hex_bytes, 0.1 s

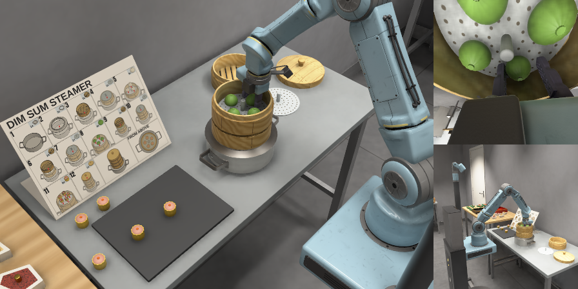R 120 906 1086, 0 100 1, -58 -1 82, 47. Base. Camera 1085, 0 70 71, 100 -1 0

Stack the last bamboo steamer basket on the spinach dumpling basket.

800800800800800800590800800800
